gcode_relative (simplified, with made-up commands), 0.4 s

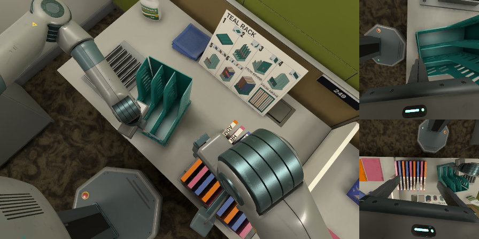R 490 -180 608, 0 0 -100, 0 100 0, 128. L 437 141 166, 2 1 -100, 93 36 2, 1. Camera 413 -141 1139, 17 21 -96, 77 -63 0

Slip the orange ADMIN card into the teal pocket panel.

T1 G91 G1 X0.1 Y-0.2 Z-0.1
T2 G91 G1 X1.4 Y3.7 Z-11.8 A0.4 B-0.3 C0.5 S0.0
